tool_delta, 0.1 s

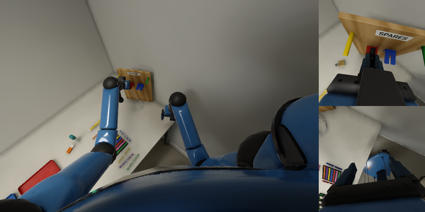R 71 730 352, -5 100 6, 99 6 -11, 94. L -207 669 567, 10 76 64, 99 1 -16, 15. Camera 931, 0 86 52, 100 0 0

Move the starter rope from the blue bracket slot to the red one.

R500500500 L504500507500500500485
